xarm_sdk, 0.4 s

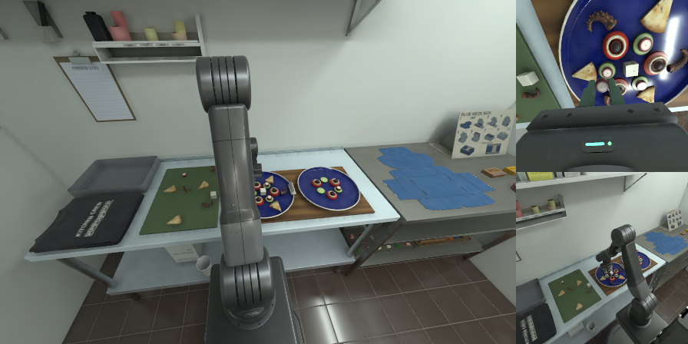R 509 -43 96, 0 1 -100, -8 -100 -1, 24. Base. Head -7 42. Camera -85 -10 718, 74 -9 -67, -12 -99 0
arm.set_servo_cartesian([509.3, -42.5, 95.8, -179.5, 0.0, -4.8])
arm.set_gripper_position(186)
base.move(0.0, 0.0, 0.0)
head.move(-6.9, 42.0)

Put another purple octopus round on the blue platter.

arm.set_servo_cartesian([502.7, -162.4, 95.3, -180.0, -0.1, -4.7])
arm.set_gripper_position(167)
base.move(0.0, 0.1, 0.0)
head.move(-6.8, 42.0)
